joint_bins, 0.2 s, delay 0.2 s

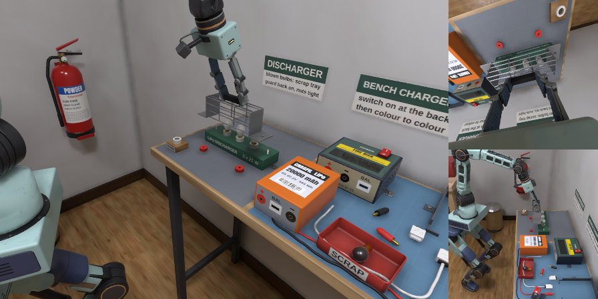R joints 29 9 40 99 -1 50 -13, 559 85 197, 38 15 -91, -37 93 -1, 59. Torso joints 242. Base. Camera 271 -541 417, 34 80 -49, 92 -38 3

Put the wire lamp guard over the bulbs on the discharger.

119 138 124 126 118 122 136 101 128 128 128 128
